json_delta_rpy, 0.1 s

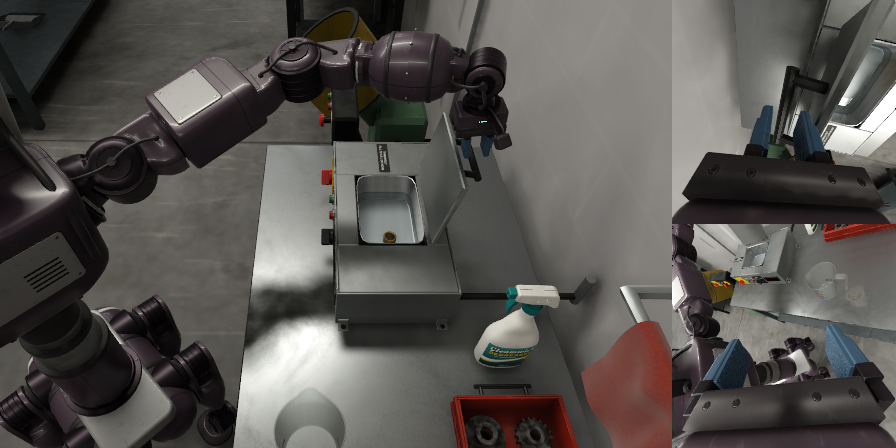R 495 -85 484, 0 81 -59, 86 -29 -41, 94. L 491 804 323, 11 9 -99, -70 -70 -14, 28. Camera 790 53 962, -43 48 -77, 72 69 3

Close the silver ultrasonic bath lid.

{"right": {"position": {"x": 0.0, "y": -0.1, "z": 0.0}}, "left": {"position": {"x": 1.2, "y": 0.9, "z": -9.5}, "rotation": {"roll": -0.4, "pitch": 0.3, "yaw": -0.1}, "grip": 0.22}}
